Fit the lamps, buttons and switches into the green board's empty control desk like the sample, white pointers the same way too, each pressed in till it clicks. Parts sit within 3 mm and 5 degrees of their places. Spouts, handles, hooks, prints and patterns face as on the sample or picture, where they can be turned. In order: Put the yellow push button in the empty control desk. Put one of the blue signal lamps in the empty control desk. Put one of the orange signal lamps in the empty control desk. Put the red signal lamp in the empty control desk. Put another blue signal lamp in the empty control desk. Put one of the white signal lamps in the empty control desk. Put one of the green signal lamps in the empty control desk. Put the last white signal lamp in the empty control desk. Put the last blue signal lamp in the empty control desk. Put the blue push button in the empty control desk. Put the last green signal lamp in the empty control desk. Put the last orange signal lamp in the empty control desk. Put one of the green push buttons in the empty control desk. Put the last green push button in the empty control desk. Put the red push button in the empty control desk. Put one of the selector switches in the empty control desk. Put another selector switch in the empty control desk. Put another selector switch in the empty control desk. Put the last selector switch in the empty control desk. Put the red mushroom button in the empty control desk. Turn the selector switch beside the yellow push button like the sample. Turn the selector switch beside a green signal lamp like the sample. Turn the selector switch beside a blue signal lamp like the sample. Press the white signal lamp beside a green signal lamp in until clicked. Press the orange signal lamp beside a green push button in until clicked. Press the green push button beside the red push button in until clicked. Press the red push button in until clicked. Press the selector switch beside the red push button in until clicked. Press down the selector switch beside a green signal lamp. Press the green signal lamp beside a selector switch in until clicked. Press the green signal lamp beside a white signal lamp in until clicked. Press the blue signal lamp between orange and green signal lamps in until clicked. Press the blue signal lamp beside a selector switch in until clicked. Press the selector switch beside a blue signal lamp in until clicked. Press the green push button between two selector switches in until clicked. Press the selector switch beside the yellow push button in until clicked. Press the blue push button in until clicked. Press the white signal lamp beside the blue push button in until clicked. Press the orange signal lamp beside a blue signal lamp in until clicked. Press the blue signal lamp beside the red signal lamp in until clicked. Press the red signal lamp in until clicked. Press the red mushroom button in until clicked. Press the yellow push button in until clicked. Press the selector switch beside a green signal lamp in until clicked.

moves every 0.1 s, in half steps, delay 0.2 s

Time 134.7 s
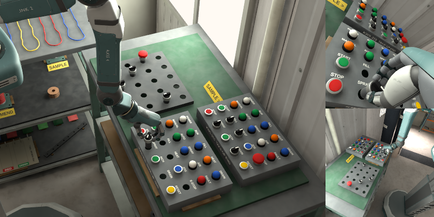C546 R492786499500600500600500501022t515528624i521564625m504565626e458646495

R500518500
R500528500
R500534500
R500530500
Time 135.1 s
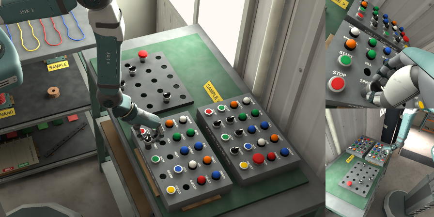C546 R491789499500600500600500501022t515528624i521564625m504565626e459648495

R500522500
R500512500
hold
hold
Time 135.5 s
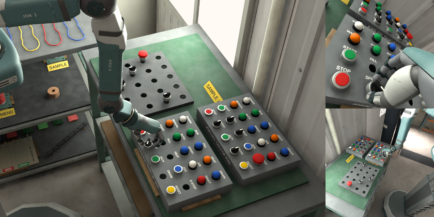C546 R491795499500600500600500501022t515528624i521564625m504565626e460654495

hold
R500498500t500505499i500496499m500498499
R500496500t500499500i500499500m500499500
R500496500t500498500i500502500m500502500
R500492500t500496500i500505500m500505500
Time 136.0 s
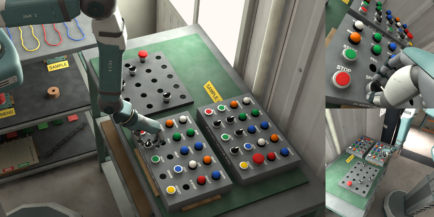C546 R491795499500600500600500501022t515527624i521564626m504565626e461654495

R500472500t500492500i500511500m500511500
R498450501t500493500m500509500
R497424513500496500500t500496500i500506500m500505500
R495412528500492500500i500501500
